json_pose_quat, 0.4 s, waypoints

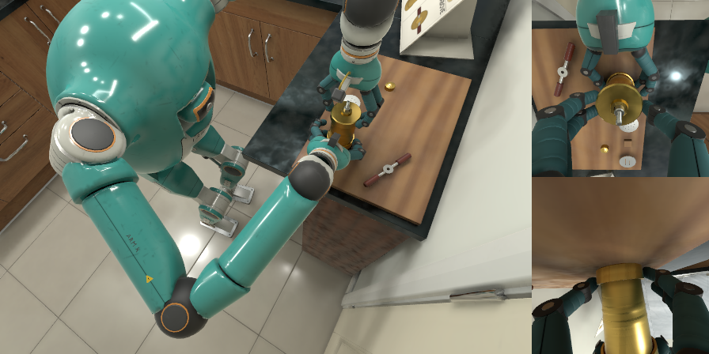R 495 41 853, 10 84 -54, -98 17 8, 66, tips 0 -38 145, 12 37 148, -12 51 147. L 494 46 937, 1 -1 -100, -98 21 -1, 55, tips 0 36 145, 12 -37 146, -12 -36 146. Base. Camera 519 -351 1407, -25 38 -89, 93 36 -11
{"right": {"position": [0.495, 0.041, 0.853], "rotation": [0.341, -0.552, 0.683, 0.336], "gripper": 0.066, "thumb": [0.000, -0.038, 0.145], "index": [0.012, 0.037, 0.148], "middle": [-0.012, 0.051, 0.147]}, "left": {"position": [0.494, 0.046, 0.937], "rotation": [0.002, -0.627, 0.779, -0.006], "gripper": 0.055, "thumb": [0.000, 0.036, 0.145], "index": [0.012, -0.037, 0.146], "middle": [-0.012, -0.036, 0.146]}, "base": [0.000, 0.000, 0.000]}

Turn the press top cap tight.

{"right": {"position": [0.495, 0.042, 0.853], "rotation": [0.341, -0.553, 0.682, 0.336], "gripper": 0.051, "thumb": [0.000, -0.032, 0.144], "index": [0.012, 0.025, 0.146], "middle": [-0.012, 0.052, 0.147]}, "left": {"position": [0.494, 0.046, 0.934], "rotation": [0.001, -0.624, 0.781, -0.004], "gripper": 0.114, "thumb": [0.000, 0.072, 0.147], "index": [0.012, -0.068, 0.148], "middle": [-0.012, -0.068, 0.148]}}
